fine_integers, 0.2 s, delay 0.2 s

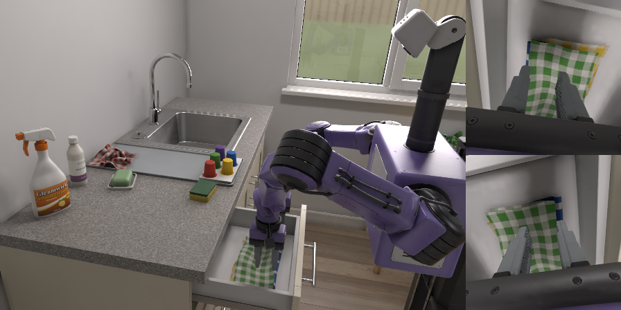R 381 -135 843, -4 0 -100, -100 2 4, 36. L 384 52 844, -3 0 -100, 100 -2 -3, 36. Base. Camera 327 903 1555, 18 -90 -41, -98 -21 4
38072,-13502,84298,21786,-22180,-485,3629,38368,5201,84368,-22205,-21856,362,3606,0,0,0

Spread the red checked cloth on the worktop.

38420,-13510,86097,21842,-22224,-356,3629,38772,5201,86183,-22234,-21873,203,3606,13,0,0
